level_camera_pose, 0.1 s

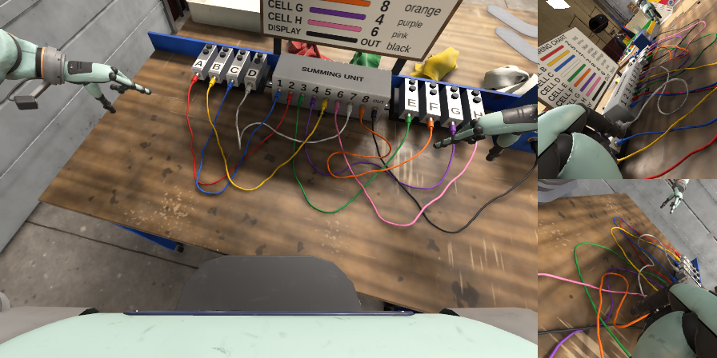R 392 383 259, 0 100 -1, -95 0 30, 61, tips 13 -11 103, 13 89 104, 5 37 62. L -319 383 398, 29 95 9, -91 30 -28, 60, tips 12 11 103, 13 -88 104, 5 -36 62. Base. Head 0 57. Camera 527, 0 89 45, 100 0 0
R598596315500600499405500530061t500500500i500500500m500500500 L420596350529595509409530472060t500500500i500500500m500500500 B500500500 E500500

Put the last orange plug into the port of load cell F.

Rt501501500i501500500 L420596350529595509409530472061i500499499 B500500485
